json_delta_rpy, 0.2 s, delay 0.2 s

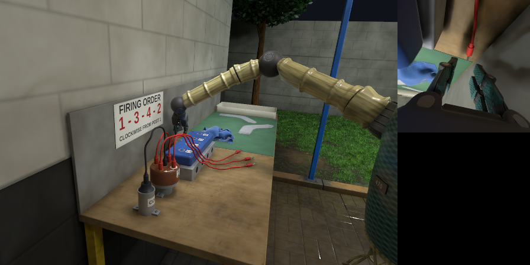R 897 -693 82, 6 -59 -80, 100 -1 9, 38. Camera 597 643 520, 14 -94 -31, -99 -16 5

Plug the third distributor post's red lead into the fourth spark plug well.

{"arm": {"position": {"x": 0.1, "y": -0.8, "z": -1.7}}}
